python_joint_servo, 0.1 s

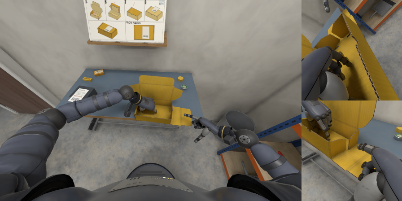R joints -36 53 9 128 84 -36 -5, 345 -224 888, -1 58 -82, 94 29 19, 86, tips 16 -13 123, 25 133 108, 6 43 74, -10 40 66, -22 39 60. L joints 56 33 -75 100 76 -54 -40, 473 12 867, 17 -2 -98, 9 100 -1, 49, tips 13 -3 124, 15 -91 126, 6 -44 73, -10 -40 65, -22 -39 59. Torso joints 728. Base. Head 0 52. Camera 122 0 1433, 62 0 -79, 0 -100 0
right.servo_j([-0.630, 0.923, 0.163, 2.226, 1.466, -0.634, -0.081])
right.gripper.move(0.086)
right.move_thumb(0.016, -0.013, 0.123)
right.move_index(0.025, 0.133, 0.108)
right.move_middle(0.006, 0.043, 0.074)
right.move_ring(-0.010, 0.040, 0.066)
right.move_little(-0.022, 0.039, 0.060)
left.servo_j([0.976, 0.576, -1.317, 1.741, 1.334, -0.936, -0.707])
left.gripper.move(0.049)
left.move_thumb(0.013, -0.003, 0.124)
left.move_index(0.015, -0.091, 0.126)
left.move_middle(0.006, -0.044, 0.073)
left.move_ring(-0.010, -0.040, 0.065)
left.move_little(-0.022, -0.039, 0.059)
torso.move(0.728)
base.move(0.000, 0.000, 0.000)
head.move(0.000, 0.906)

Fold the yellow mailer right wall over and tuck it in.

right.servo_j([-0.701, 0.947, 0.186, 2.273, 1.316, -0.637, -0.076])
right.move_thumb(0.015, -0.013, 0.123)
right.move_middle(0.006, 0.044, 0.075)
right.move_little(-0.021, 0.039, 0.059)
left.servo_j([0.963, 0.575, -1.322, 1.719, 1.343, -0.928, -0.731])
left.gripper.move(0.052)
left.move_thumb(0.015, -0.001, 0.124)
left.move_index(0.015, -0.093, 0.126)
left.move_little(-0.021, -0.040, 0.058)
head.move(0.001, 0.906)
